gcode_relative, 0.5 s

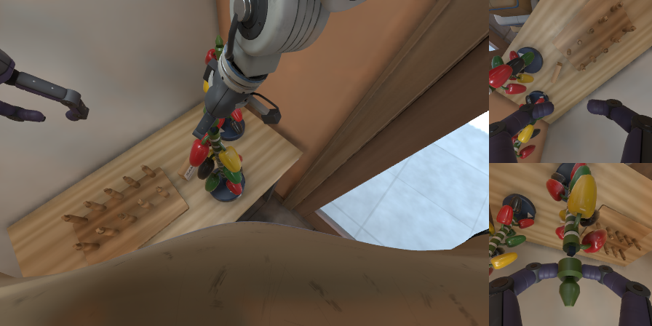R 322 55 1154, 24 42 -88, -87 49 0, 22, tips 0 -21 129, 0 18 130. L 285 280 1217, 16 -1 -99, 4 100 0, 40, tips 0 28 130, 0 -28 130. Base. Camera 79 -2 1438, 45 -3 -89, -6 -100 0

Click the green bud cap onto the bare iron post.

T1 G91 G1 X-0.8 Y2.6 Z-10.0 A1.7 B-0.5 C0.1 S7.7
T2 G91 G1 X0.0 Y0.0 Z0.0 A0.0 B0.0 C0.0 S39.5
